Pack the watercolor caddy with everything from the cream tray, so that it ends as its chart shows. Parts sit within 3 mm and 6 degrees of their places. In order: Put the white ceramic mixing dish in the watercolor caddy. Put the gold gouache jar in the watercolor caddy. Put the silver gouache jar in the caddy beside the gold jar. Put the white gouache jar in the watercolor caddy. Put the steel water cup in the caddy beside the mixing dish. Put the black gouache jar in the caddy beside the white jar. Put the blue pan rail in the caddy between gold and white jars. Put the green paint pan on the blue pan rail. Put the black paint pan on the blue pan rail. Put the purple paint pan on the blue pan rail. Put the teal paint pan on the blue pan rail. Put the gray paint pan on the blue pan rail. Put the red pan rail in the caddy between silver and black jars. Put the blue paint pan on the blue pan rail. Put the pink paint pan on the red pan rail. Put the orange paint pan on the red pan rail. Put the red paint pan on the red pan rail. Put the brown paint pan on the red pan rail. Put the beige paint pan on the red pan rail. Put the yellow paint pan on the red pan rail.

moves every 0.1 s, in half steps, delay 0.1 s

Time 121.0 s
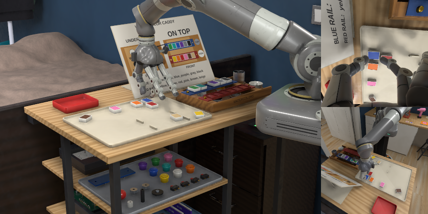C519 R487646722500600500563500422029t500473676i530625657m500525678r470624657e525544637

R500514500t500503499i500499501m500497499r500499501
R500514500i500496504m500497499r500497503
R500514500t500501500i500501500m500498500r500501500
R500512500t500502500i500496503m500497500r500496504
Rt500499501i500502498m500502501r500502498
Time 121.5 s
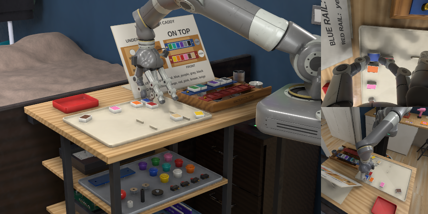C519 R487649722500600500563500422022t500476675i530623659m500521677r470623658e524546637

R501502498i500503497m500502501
Ri500505496r500503497
Ri500505496r500505496
Ri500504496
Rt500504500i500502498m500497500r500503497
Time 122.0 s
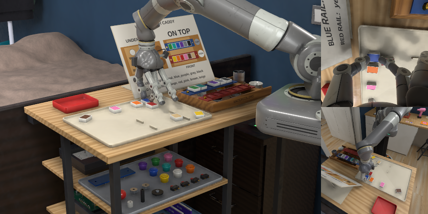C519 R487650722500600500563500422023t500475676i530623659m500521678r470624658e524546637

Rt500505500m500496500
Rt500505500m500496500
Rt500505500m500496500
Rt500505500m500501500
Rt500503499i500502498m500496499r500498502
R500500500i500499500r500494505
R500486500i500498501r500493506
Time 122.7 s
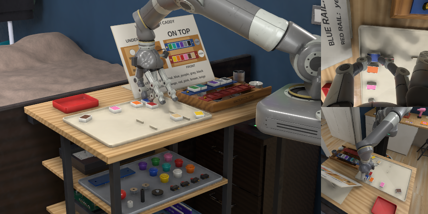C519 R487650722500600500563500422016t500480677i530622660m500520678r470624657e524546637

R500466500i500499501r500494505
R502434501i500501499r500494504
R510414503
R545428514
R579456526i500498501r500499501
